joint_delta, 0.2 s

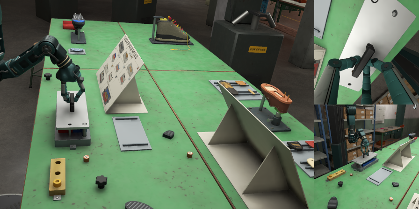R joints 45 -7 136 12 -89 165, 302 -187 133, 1 -1 -100, -90 44 -1, 8, tips 0 -25 152, 5 3 152, -5 3 150. Torso joints 805. Base. Camera -257 -1307 746, 62 65 -44, 75 -65 11

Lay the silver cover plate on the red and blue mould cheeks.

R499493495500514499522t500531483i466480466m532481469 B500500500
